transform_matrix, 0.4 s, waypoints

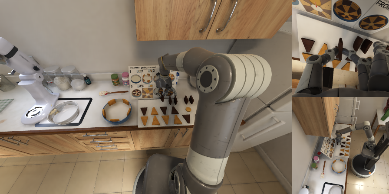R 578 144 134, 3 -4 -100, 46 -89 5, 8, tips 0 -17 175, 30 105 172, 0 14 178, -30 103 172. Base. Head 11 47. Camera 18 171 695, 67 13 -73, 18 -98 0
matrix: 0.886 0.462 0.031 0.578 0.463 -0.886 -0.039 0.144 0.009 0.048 -0.999 0.134; gripper: 0.008; thumb: 0.000 -0.017 0.175; index: 0.030 0.105 0.172; middle: 0.000 0.014 0.178; ring: -0.030 0.103 0.172
base: 0.000 0.000 0.000
head: 0.186 0.822

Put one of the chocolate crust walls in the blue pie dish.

matrix: 0.459 0.887 0.041 0.511 0.888 -0.459 -0.024 0.226 -0.002 0.048 -0.999 0.134; gripper: 0.000; thumb: 0.000 -0.011 0.173; index: 0.030 0.099 0.175; middle: 0.000 0.004 0.173; ring: -0.030 0.095 0.176
head: 0.184 0.821
